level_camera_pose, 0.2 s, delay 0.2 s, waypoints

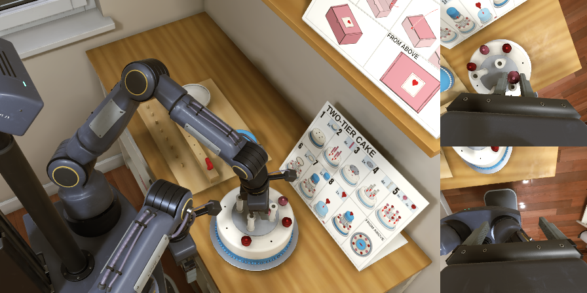R -100 906 414, 0 100 0, 47 0 -88, 110. L 108 1033 598, 23 97 -2, -9 0 -100, 26. Base. Camera 1238, -1 78 62, 100 1 0
R475726354500600500547500412110 L527758399523597498491500400026 B500500500

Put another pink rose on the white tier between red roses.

R475727354500600500547500412110 L532771390523597495481500402024
